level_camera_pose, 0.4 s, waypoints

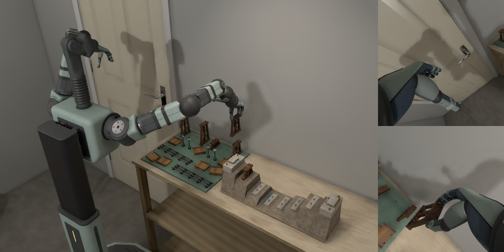R 178 969 1649, 1 100 1, 64 -1 77, 51, tips 13 6 104, 20 70 105, 5 70 105, -8 36 47. L -513 783 1996, 0 100 0, -59 0 -81, 81, tips 13 10 103, 18 -89 104, 3 -89 105, -11 -90 102. Base. Camera 2092, -3 52 85, 100 6 0
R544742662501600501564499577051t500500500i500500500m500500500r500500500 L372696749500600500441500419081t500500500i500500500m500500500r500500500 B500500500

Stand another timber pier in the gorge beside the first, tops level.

R556724631501600501564499577037t500512499i500494499m500494499
